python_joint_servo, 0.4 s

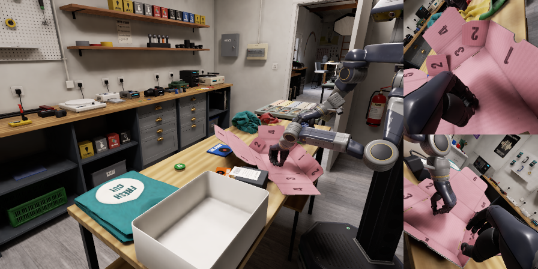R joints 71 30 -132 133 -24 -83 58, 354 -61 941, 29 4 -96, 94 15 30, 28, tips 15 25 124, 21 68 125, 4 69 125, -12 70 122, -28 72 109. L joints 39 40 -76 79 68 -66 -54, 467 54 815, 2 -1 -100, -16 99 -1, 0, tips 11 -38 120, 21 -43 123, 3 -47 123, -12 -51 122, -27 -53 110. Torso joints 615. Base. Camera 747 1115 1336, 10 -94 -33, -99 -10 -1
right.servo_j([1.242, 0.516, -2.296, 2.326, -0.422, -1.452, 1.011])
right.gripper.move(0.028)
right.move_thumb(0.015, 0.025, 0.124)
right.move_index(0.021, 0.068, 0.125)
right.move_middle(0.004, 0.069, 0.125)
right.move_ring(-0.012, 0.070, 0.122)
right.move_little(-0.028, 0.072, 0.109)
left.servo_j([0.673, 0.704, -1.318, 1.374, 1.182, -1.147, -0.946])
left.gripper.move(0.000)
left.move_thumb(0.011, -0.038, 0.120)
left.move_index(0.021, -0.043, 0.123)
left.move_middle(0.003, -0.047, 0.123)
left.move_ring(-0.012, -0.051, 0.122)
left.move_little(-0.027, -0.053, 0.110)
torso.move(0.615)
base.move(0.000, 0.000, 0.000)

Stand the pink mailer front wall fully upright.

right.servo_j([1.086, 0.479, -2.368, 2.232, -0.580, -1.562, 1.207])
right.gripper.move(0.029)
right.move_index(0.021, 0.070, 0.125)
right.move_ring(-0.013, 0.070, 0.122)
right.move_little(-0.027, 0.073, 0.109)
left.servo_j([0.665, 0.692, -1.326, 1.344, 1.183, -1.138, -0.964])
left.move_thumb(0.011, -0.040, 0.120)
left.move_index(0.023, -0.049, 0.126)
left.move_middle(0.001, -0.055, 0.128)
